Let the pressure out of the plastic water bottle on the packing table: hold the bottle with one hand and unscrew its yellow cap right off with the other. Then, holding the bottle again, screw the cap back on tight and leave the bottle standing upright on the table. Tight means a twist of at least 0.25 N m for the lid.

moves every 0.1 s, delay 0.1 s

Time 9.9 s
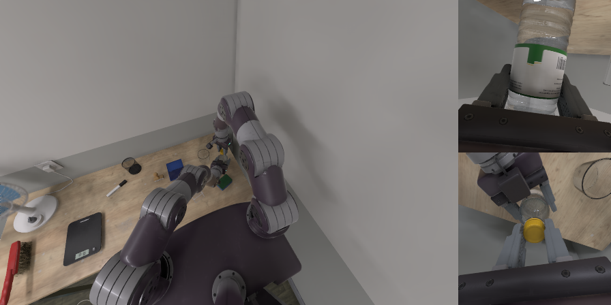C556 R490690378500600499408500540030e505576340 L492716385528542586405500531063e466628308

R500499499501448499500
R500499499501448500500
R499499499501448500500
R499499499501448499500
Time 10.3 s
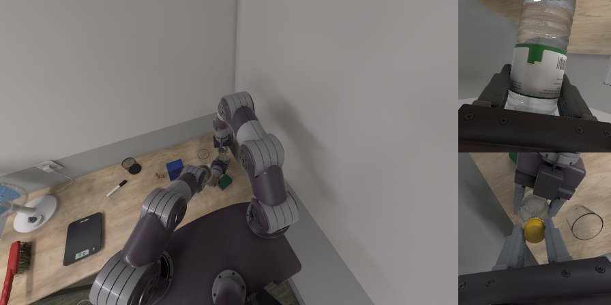C556 R490690378500600499404500473030e505576340 L492716385528542586405499531063e466628308

R499499499501448500500
R499499499501448500500
R499499499501448500500
R499499498501448500500
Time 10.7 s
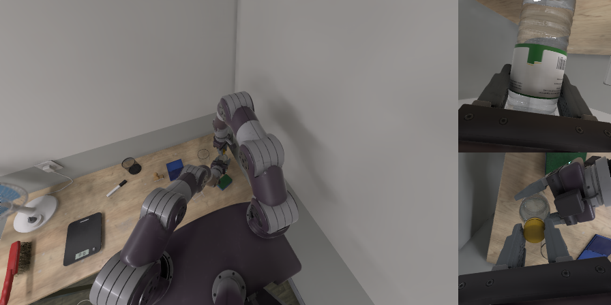C556 R490690378501600500450500414030e504576340 L492716385528542586405499531063e466628308

R499499499501448500500
R499499499500448500500
R499499499500448500500
R500499498500448500500
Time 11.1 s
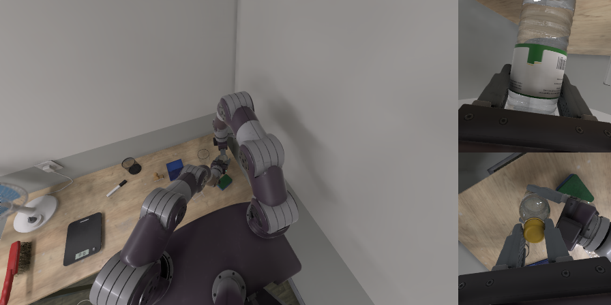C556 R489689378501600500534500406030e504576340 L492716385528543586405500531063e466628308

R500499498500448500500
R500499498500448500500
R499499498500448499500
R499498498500452499500
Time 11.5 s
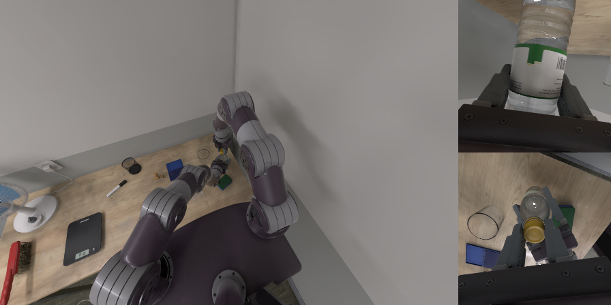C556 R490689378500600501585500448030e505575340 L492716385528543586405500531063e466628308

R500495499500470500500
R500491499500489500500
R500485499
R499480499
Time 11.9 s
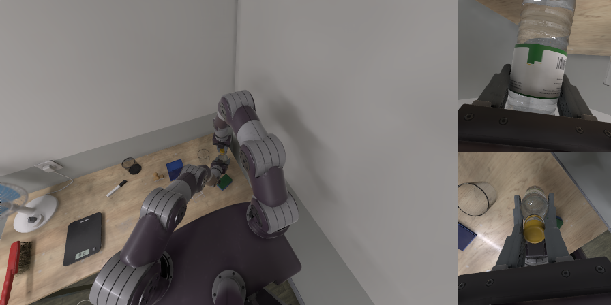C556 R490686378500600500598500482030e505573339 L492716385528543586405500531063e466628308

R499480499500500500500
R499484499
R500491498
hold
